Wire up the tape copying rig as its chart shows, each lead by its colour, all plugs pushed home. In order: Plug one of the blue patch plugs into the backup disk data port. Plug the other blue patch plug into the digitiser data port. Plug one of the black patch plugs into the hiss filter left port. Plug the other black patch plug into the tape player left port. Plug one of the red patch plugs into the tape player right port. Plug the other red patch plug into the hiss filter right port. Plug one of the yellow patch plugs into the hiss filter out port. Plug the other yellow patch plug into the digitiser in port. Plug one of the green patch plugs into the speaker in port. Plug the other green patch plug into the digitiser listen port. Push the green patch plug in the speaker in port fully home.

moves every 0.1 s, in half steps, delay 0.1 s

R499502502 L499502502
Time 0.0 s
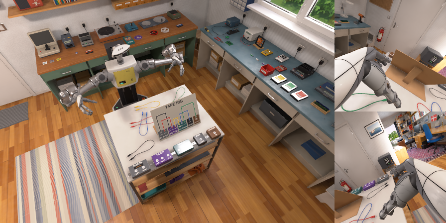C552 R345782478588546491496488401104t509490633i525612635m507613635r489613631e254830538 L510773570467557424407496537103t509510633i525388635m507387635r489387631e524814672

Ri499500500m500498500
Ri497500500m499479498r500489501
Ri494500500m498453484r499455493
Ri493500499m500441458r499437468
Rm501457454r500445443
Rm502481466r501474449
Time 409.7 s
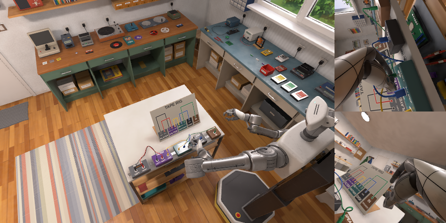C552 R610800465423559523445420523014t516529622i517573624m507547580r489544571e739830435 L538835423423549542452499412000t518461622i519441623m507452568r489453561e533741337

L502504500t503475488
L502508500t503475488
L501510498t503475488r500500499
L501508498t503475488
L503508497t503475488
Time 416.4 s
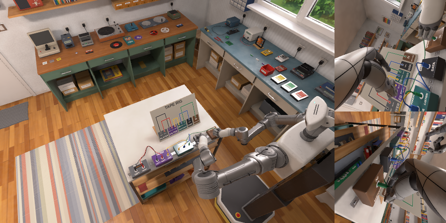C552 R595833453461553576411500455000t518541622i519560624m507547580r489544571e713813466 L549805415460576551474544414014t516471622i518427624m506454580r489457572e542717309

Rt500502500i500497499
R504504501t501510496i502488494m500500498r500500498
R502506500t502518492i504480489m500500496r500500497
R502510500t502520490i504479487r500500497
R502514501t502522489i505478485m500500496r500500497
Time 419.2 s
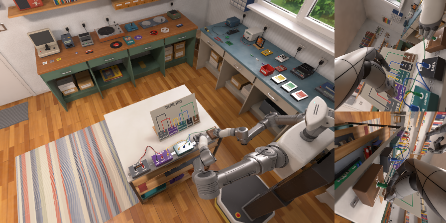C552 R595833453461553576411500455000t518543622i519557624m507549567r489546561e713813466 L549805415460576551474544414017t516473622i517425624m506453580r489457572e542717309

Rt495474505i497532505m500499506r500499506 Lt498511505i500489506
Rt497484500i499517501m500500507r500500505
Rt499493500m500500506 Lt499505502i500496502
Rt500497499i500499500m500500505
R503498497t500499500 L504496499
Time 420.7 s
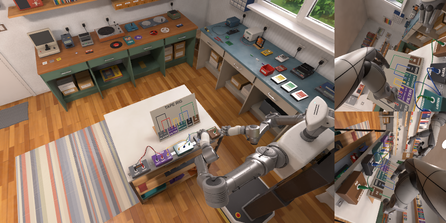C552 R605808444456556570411485457039t513513628i516588630m507547580r489544571e715814466 L550790413460576551474544414039t513487628i516411629m506453580r489457572e549709299

R604446579469504533500 L508464498
R612468585467504533500 L506476499
R615486589467502531500 L504488499
R608494584468498529500
R589498568475498523500
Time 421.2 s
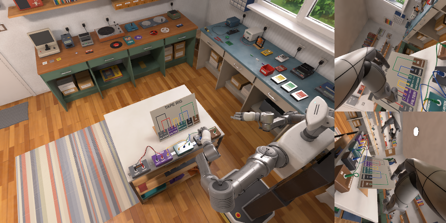C552 R633795465440561552420448470039t513513628i516588630m507547580r489544571e765807465 L551782413460576551474544414039t513487628i516411629m506453580r489457572e553707295

R564500548484498516500
R533502525492500510500
hold
hold
hold
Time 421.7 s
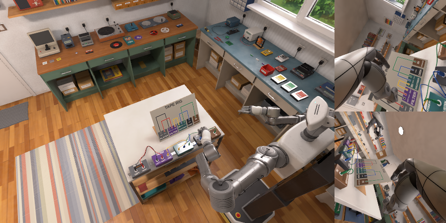C552 R643795473433560544427437475039t513513628i516588630m507547580r489544571e778803460 L551782413460576551474544414039t513487628i516411629m506453580r489457572e553707295

hold
hold
hold
R502498500
hold
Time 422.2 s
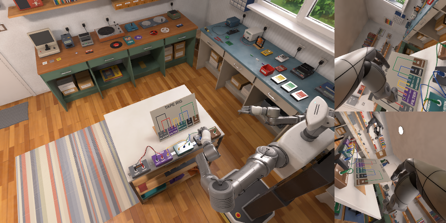C552 R643795473434560545426437475039t513513628i516588630m507547580r489544571e778804459 L551782413460576551474544414039t513487628i516411629m506453580r489457572e553707295

hold
hold
hold
hold
hold
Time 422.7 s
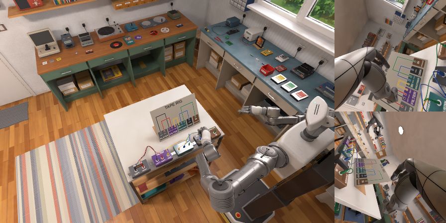C552 R643795473434560545426437475039t513513628i516588630m507547580r489544571e778804459 L551782413460576551474544414039t513487628i516411629m506453580r489457572e553707295

done
